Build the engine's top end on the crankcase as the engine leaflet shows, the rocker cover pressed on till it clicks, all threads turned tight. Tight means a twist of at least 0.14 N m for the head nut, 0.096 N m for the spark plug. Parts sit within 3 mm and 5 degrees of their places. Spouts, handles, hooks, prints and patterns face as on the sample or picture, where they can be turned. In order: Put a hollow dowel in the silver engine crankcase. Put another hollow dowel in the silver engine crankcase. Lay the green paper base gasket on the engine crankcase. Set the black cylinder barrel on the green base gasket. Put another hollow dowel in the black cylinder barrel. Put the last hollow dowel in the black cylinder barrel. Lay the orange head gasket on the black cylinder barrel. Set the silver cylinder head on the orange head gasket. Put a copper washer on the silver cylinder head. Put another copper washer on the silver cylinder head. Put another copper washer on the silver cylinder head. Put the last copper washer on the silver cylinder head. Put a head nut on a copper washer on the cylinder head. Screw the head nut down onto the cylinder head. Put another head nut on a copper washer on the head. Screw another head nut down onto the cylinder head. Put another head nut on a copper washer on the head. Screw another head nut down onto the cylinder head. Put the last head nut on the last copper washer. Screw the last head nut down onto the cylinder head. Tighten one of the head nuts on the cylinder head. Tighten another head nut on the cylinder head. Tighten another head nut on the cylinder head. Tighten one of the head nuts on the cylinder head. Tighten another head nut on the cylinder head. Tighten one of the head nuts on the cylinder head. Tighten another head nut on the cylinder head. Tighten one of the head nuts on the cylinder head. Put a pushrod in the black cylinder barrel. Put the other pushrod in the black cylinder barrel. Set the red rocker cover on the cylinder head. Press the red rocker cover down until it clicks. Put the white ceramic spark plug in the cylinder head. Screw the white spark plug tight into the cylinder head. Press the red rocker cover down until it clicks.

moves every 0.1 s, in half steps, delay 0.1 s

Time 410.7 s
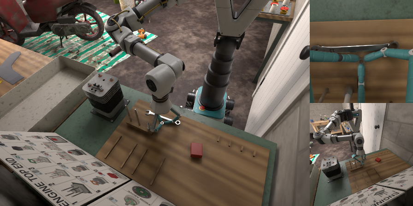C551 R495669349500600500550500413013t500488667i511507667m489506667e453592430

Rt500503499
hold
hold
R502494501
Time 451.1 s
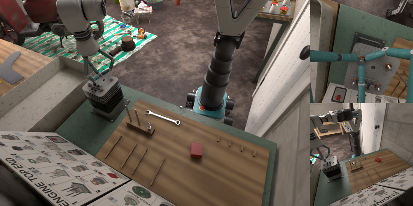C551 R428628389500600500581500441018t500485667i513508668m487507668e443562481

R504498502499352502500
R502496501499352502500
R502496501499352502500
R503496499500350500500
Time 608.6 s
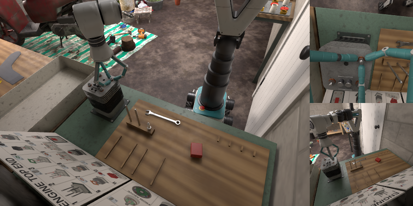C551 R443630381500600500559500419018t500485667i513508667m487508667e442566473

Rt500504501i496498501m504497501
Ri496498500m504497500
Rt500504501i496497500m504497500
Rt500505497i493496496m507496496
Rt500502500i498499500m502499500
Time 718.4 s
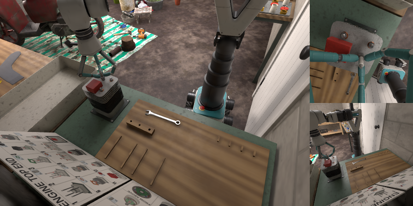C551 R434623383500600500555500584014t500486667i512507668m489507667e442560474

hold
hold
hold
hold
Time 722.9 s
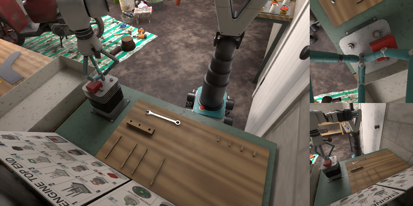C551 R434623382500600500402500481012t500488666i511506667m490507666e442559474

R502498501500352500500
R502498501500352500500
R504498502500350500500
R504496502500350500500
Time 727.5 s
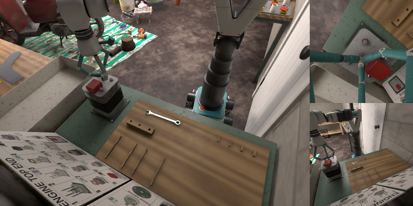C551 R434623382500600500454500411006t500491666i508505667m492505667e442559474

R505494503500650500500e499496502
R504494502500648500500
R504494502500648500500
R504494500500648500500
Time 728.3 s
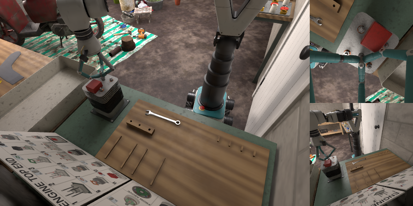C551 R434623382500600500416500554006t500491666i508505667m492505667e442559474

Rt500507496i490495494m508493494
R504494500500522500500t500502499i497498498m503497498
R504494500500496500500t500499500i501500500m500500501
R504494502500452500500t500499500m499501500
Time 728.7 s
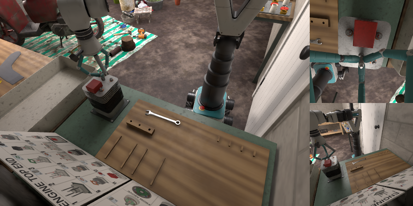C551 R434623382500600500439500579007t500490666i508505667m492505667e442560474

R504496502500408500500t500498500i502501500m498501500e498494499
R504498502500374500500
R504498502500360500500
R504498502500354500500
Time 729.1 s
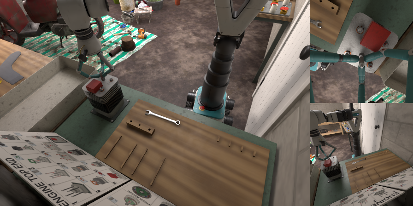C551 R434623382500600500409500541012t500488667i510506667m490507667e442559474

R504498502499352502500
R502496501499352502500
R502496501499352502500
R502496501500352500500
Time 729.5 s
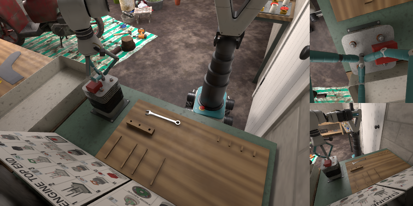C551 R434623382500600500408500461012t500488667i510506667m490507667e442559474

R504498502502350501500
R504498502502350501500i501500500m499500500
R504498502500350500500e499498502
R502496501500352500500
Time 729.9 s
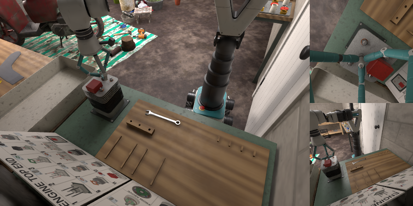C551 R434623382500600500467500406012t500488667i511506667m489507668e442560474

R502496501500352500500t500499501
R502496501500352500500
R504498502500352500500
R504498502499352502500
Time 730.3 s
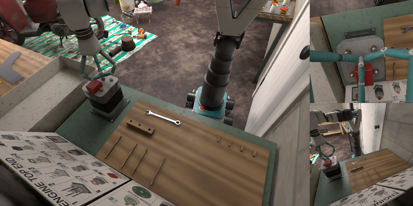C551 R434623382500600500547500412013t500487667i511506667m489507668e442559474

R504496502499352502500
R504496502499352502500e498494499
R502496501500352500500
R502496501500352500500
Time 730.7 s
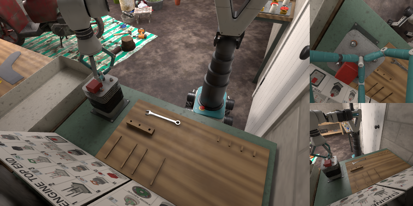C551 R434623382500600500597500475013t500487667i511506667m489507668e442559474

R502498501500350500500
R504498502499350502500
R504498502499352502500
R504496502499352502500
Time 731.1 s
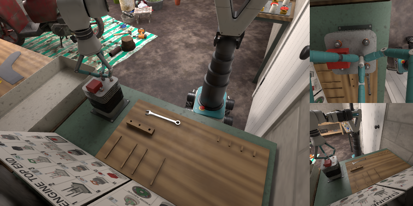C551 R434623382500600500584500555013t500487667i511506667m489507668e442559474

R504496502500360500500
R502496501500398500500
R503498499500442500500
hold
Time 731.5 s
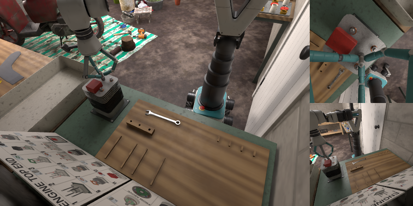C551 R434623382500600500528500596013t500487667i511506667m489507668e442559474

hold
R504496502
hold
Rt500505500i496498500m504497500
R504496502500502500500
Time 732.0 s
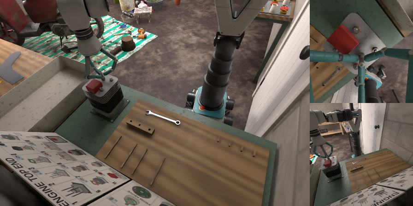C551 R434623382500600500523500597013t500487667i511506667m489507668e442560474

R502498501500528500500t500505500i496498500m504497500
R504498502500572500500t500501499i499499499m501500499
R504498502500612500500t500505496i494496496m506497496
R504498502500636500500t500509494i489494493m510494493e499496502
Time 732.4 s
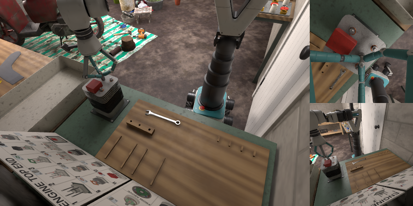C551 R434623382500600500543500590008t500490668i510505668m492505668e442560474

R502496501500644500500t500512492i486493491m512492491
R504496502500646500500t500511493m511492492
R503496504500648500500
R503496504500648500500
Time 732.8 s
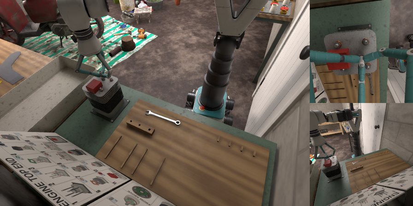C551 R434623382500600500595500533006t500491667i509505667m493505667e442559474

R503496504500648500500
R504496502500648500500
R504494502500648500500
R505494503500650500500e498494504
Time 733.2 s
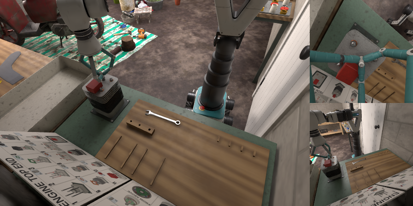C551 R434623382500600500588500453006t500491667i509505667m493505667e442560474

R505494503500650500500
R505494503500648500500
R505494503500648500500
R505494503500648500500
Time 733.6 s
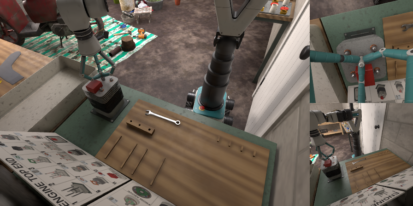C551 R434623382500600500524500403006t500491667i509505667m492505667e442559474

R506494501500648500500
R506494501500648500500
R506494501500648500500
R504494500500648500500
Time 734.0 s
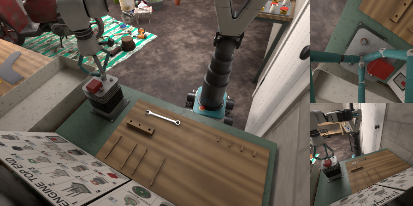C551 R434623383500600500445500417006t500491666i509505667m493505667e442559474

R504494500500648500500
R504494500500648500500e498494499
R504494500500648500500
R504494500500650500500
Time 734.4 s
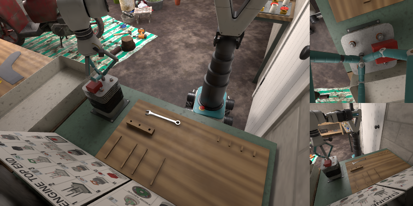C551 R434623383500600500401500484006t500491667i509505667m493505667e442559474

R504494500500650500500
R504494500500648500500
R504494500500624500500
R503494499500580500500
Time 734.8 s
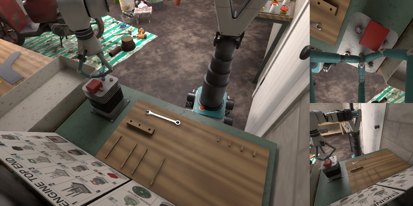C551 R434623383500600500421500562006t500491666i509505667m493505667e442559474

Rt500505497i493496496m506495496
R503494499500510500500t500499500i499500500m501500500
R502494501500474500500i501500500m499500500
R504496502500428500500t500498500i502501500m499501500
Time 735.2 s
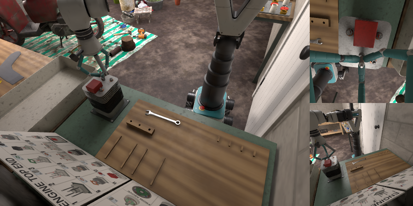C551 R434623382500600500438500579008t500490667i509506668m492505667e442559474

R504496502500388500500m499501499
R504498502502366501500t500498499i502501499m499501499
R504498502499356502500t500499500
R502498501499354502500i501500500
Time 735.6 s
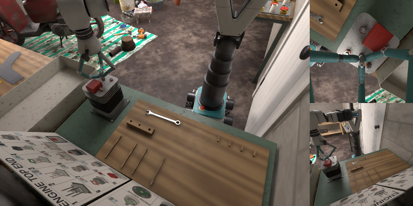C551 R434623382500600500405500531012t500488666i511507667m490507667e442559474

R502496501500352500500e499498502
R502496501502352501500
R502496501502352501500i499500500m499500500
R504498502500352500500t500499500
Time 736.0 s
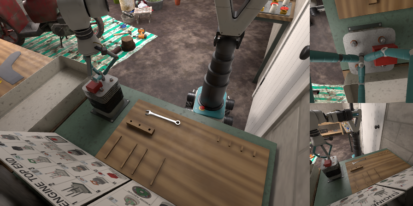C551 R434623382500600500413500451013t500488667i512506667m490507667e442559474

R503498504500352500500
R504498502500350500500
R504496502500350500500t500500501e499496502
R504496502500350500500
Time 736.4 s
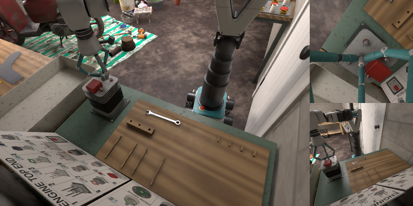C551 R434623382500600500477500403014t500487667i511507667m489507667e442560474

R502496501500352500500m500500501
R502498501499352502500
R502498501499352502500
R504498502499352502500
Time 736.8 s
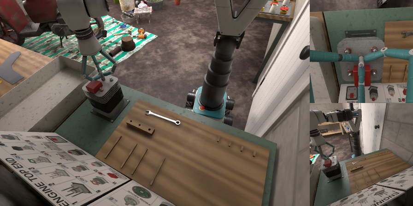C551 R434623382500600500556500417014t500487668i511507667m489507668e442559474

R504496502500352500500
R504496502500352500500
R503496499500352500500
R503496499499352502500e498496499
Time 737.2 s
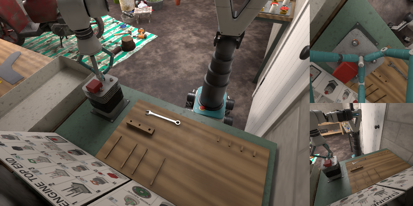C551 R434623382500600500599500486014t500487668i511507667m489507668e442559474

R504496502499350502500
R504496502499350502500
R504498502500352500500
R504498502500352500500
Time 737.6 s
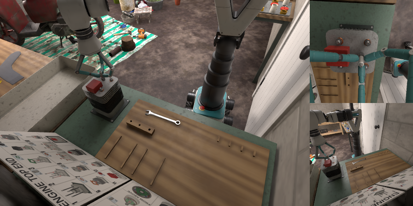C551 R434623382500600500577500564014t500487668i511507667m489507668e442559474

R502498501500376500500
R502498501499420502500
hold
R504496502
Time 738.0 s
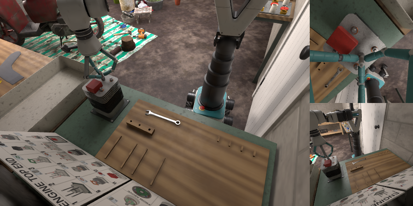C551 R434623382500600500525500597014t500487668i511507667m489507668e442559474

R504496502500496500500
hold
hold
R502496501500502500500t500503500i498499501m503498500
R504496502500512500500t500505500i496498501m505497500
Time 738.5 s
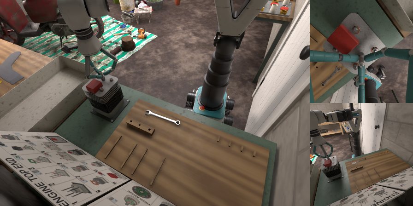C551 R434623382500600500522500598014t500487668i511507667m489507668e442559474

R504496502500550500500t500505500
R504498502500592500500t500501499i499499499m501499499
R504498502500626500500t500506495i494496495m506496495
R504498502500640500500t500511492i487493491m512492491e498494499
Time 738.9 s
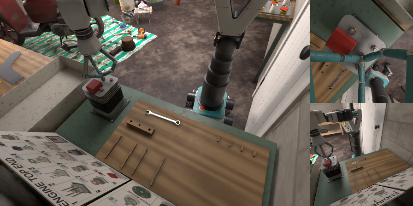C551 R434623382500600500543500591008t500490669i510505668m492505668e442560474

R502496501500646500500t500515490i483491488m516490488
R504496502500648500500t500514491i483492489m515490490
R504496502500650500500
R504494502500648500500t500513492
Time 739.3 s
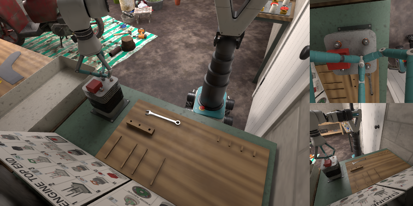C551 R434623382500600500594500533006t500491666i509505667m493505667e442559474

R504494502500648500500
R504494502500648500500
R504494502500648500500
R504494502500648500500
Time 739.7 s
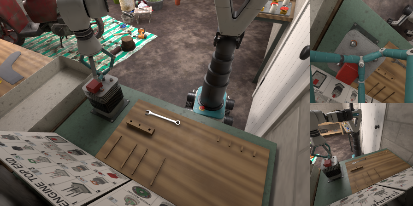C551 R434623382500600500588500453006t500491666i509505667m493505667e442559474

R505494503499648502500
R505494503499650502500
R505494503500650500500e498494499
R505494503500648500500
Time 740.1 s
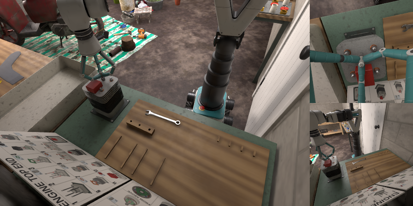C551 R434623382500600500525500403006t500491666i509505667m493505667e442560474

R506494501500648500500
R506494501500648500500
R504494500500648500500
R504494500500648500500
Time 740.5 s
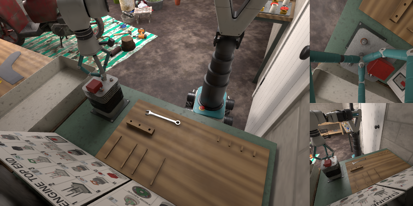C551 R434623382500600500445500416006t500491666i509505667m493505667e442559474

R504494500500648500500
R504494500500646500500
R504494500500634500500
R504494500500620500500
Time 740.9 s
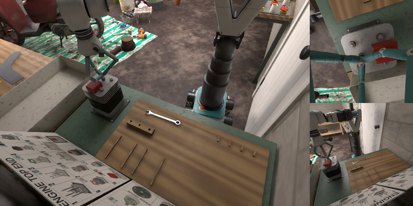C551 R434623383500600500401500484006t500491666i509505667m493505667e442559474

R504494500500608500500
R504494500500602500500e498494499
R504494500500600500500
R503494499500594500500
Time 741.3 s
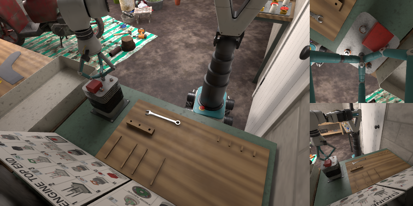C551 R434623383500600500411500546006t500491666i509504667m493506667e442559474

R503494499500570500500t500512493i481493489
Rm513487490
hold
R502494501i480495488m513486489
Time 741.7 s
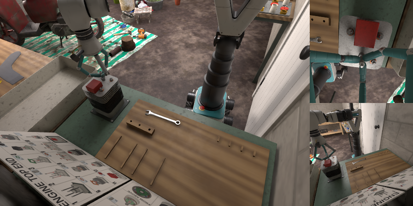C551 R434623383500600500438500578006t500492666i510503667m494507667e442559474

hold
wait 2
Rt500506497i489498495m507492495
Rt500501500i499500500m501500500
Rt500499500i501500500m499500500
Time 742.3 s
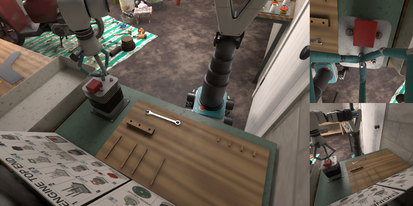C551 R434623383500600500439500580006t500491667i510503667m494507667e442559474

Rt500498500i501501500m498501500
Rt500498499i502501499
Rt500498499m498501499
Ri501501500
Rm498500500
